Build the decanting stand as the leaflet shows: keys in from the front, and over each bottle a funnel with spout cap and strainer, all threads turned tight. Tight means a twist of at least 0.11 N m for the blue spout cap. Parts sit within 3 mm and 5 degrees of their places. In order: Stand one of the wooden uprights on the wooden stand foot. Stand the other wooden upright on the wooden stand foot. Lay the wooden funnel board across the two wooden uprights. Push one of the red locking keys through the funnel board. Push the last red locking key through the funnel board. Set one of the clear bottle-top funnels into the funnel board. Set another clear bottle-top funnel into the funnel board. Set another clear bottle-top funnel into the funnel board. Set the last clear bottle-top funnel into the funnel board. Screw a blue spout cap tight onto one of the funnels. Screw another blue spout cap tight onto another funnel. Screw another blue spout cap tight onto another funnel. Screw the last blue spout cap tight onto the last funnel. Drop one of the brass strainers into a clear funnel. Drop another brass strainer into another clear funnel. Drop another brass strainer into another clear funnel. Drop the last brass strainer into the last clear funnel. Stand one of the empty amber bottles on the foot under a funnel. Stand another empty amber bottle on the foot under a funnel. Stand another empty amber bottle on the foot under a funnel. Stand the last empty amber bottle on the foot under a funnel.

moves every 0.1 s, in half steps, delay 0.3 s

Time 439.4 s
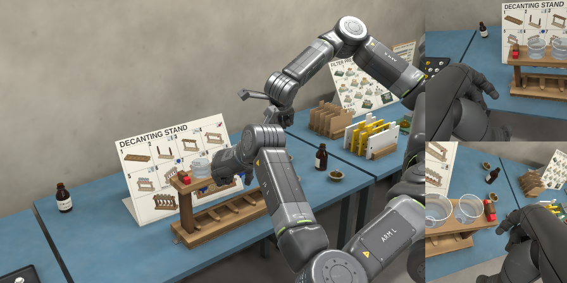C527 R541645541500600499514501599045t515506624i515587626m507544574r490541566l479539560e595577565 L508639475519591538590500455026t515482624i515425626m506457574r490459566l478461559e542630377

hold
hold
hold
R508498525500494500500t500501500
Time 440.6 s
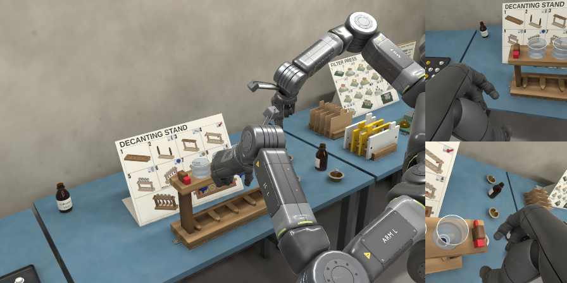C527 R547645563500600499498501600025t515519625i515575626m507544574r490541566l479539560e607577580 L508639474519590538590500455026t515482624i515425626m506457574r490459566l478461559e542630376

R531524607500478500500t500508499i501489498m500500499r500500499l500501499e579534555
R528544602500480500500t500501500i500499500m500500501r500499500l500501500e570548550
R526558594501480502500e563568551
R523572582503484501500l500500501
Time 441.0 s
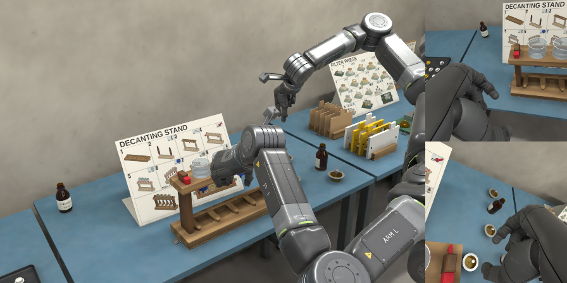C527 R552646585500600499482501598018t515524624i515569625m507544574r490541566l479539560e624581594 L508639473519590538590500456026t515482624i515425626m506457574r490459566l478461559e543630376

R523578578503484501500t500499500e546570535
R521580574500484500500e546570529
R521582574500484500500
R521582574501486502500
